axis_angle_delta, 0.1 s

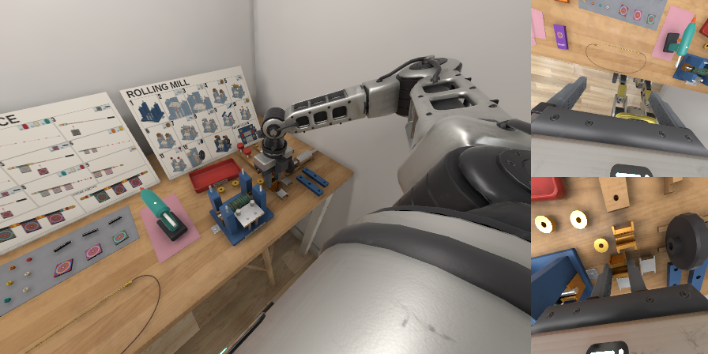R 390 -326 33, 0 0 -100, 0 -100 0, 27. L 342 207 352, 0 0 -100, 0 -100 0, 110. Base. Head -40 46. Camera 102 -52 464, 53 -45 -72, -64 -77 0

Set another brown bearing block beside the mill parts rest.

right gripper: 6.7
left position: 0.0 0.0 0.0
base: 0.0 0.0 0.0
